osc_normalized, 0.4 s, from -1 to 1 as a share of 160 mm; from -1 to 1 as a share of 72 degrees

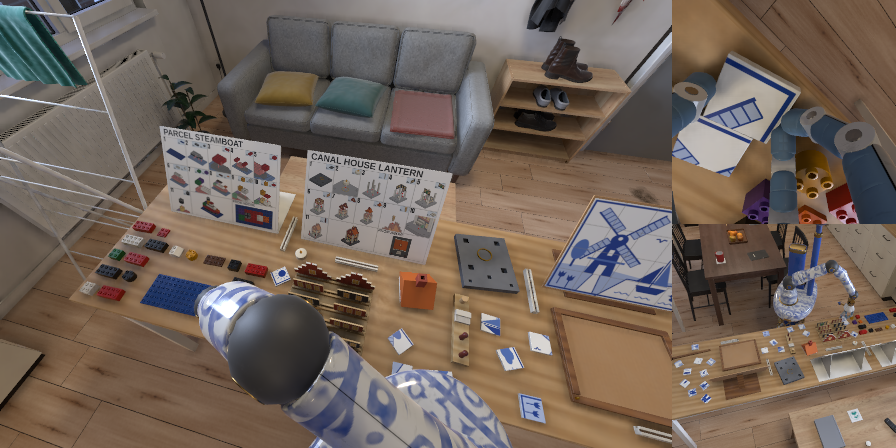R -39 500 14, 1 -1 -100, -71 70 -2, 33, tips 0 -59 149, 6 3 146, -6 3 146. Base. Head 45 54. Camera -8 203 788, 42 42 -81, 71 -71 0

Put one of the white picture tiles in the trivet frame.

[0.148, -0.287, 0.282, 0.001, 0.000, -0.056, 0.74, 0.000, 0.000, 0.000, 0.000, 0.000, 0.000, 0.000, 0.000, 0.000, 0.000, 0.000, 0.000, 0.000, 0.000]
